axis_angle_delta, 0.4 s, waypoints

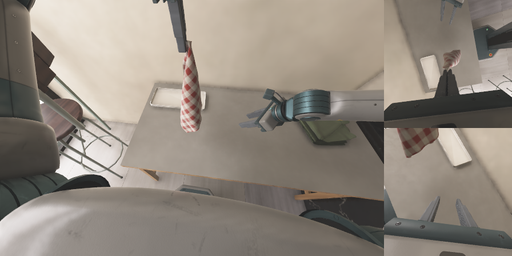R 497 -191 210, 38 32 -87, 81 -56 15, 51. L 521 93 501, 8 -9 -99, -99 8 -9, 2. Base. Head 8 58. Camera 124 9 696, 52 7 -85, 14 -99 0

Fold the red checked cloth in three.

right position: 0.0 0.0 0.0
left position: 0.0 0.0 0.0; rotation: -0.24 -0.10 0.97 0.1; gripper: 0.1
base: 0.0 0.0 0.0
